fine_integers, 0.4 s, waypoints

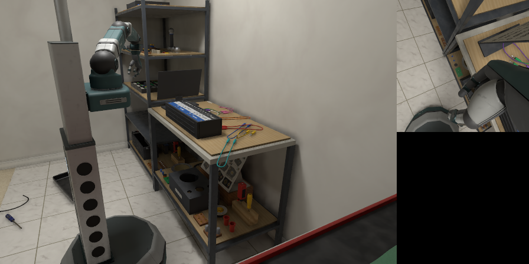R 347 567 1082, -59 -25 -77, 73 24 -64, 16, tips 15 25 124, 15 69 125, 6 43 74. Base. Camera -190 -1230 1339, 48 80 -35, 86 -51 0
34724,56737,108162,-15363,-21705,8166,1624,1478,2486,12445,1540,6878,12547,622,4344,7422,0,0,0

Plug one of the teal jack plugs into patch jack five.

39232,43410,105184,-17030,-20781,5072,1882,1486,2283,12447,1528,7080,12547,617,4336,7423,23,0,-5
